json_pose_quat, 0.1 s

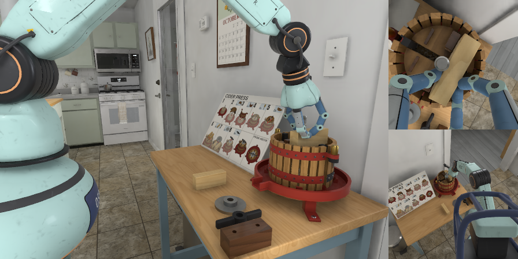R 651 -107 198, 37 5 -93, 2 -100 -5, 22, tips 0 -28 146, 7 12 141, -7 12 141. Base. Camera 149 -559 351, 35 91 -22, 93 -37 -2
{"arm": {"position": [0.651, -0.107, 0.198], "rotation": [0.025, -0.981, -0.005, -0.191], "gripper": 0.022, "thumb": [0.000, -0.028, 0.146], "index": [0.007, 0.012, 0.141], "middle": [-0.007, 0.012, 0.141]}, "base": [0.000, 0.000, 0.000]}

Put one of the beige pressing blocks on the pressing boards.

{"arm": {"position": [0.651, -0.107, 0.190], "rotation": [0.026, -0.981, -0.005, -0.192], "gripper": 0.007, "thumb": [0.000, -0.005, 0.137], "index": [-0.001, -0.002, 0.134], "middle": [0.001, -0.002, 0.134]}}
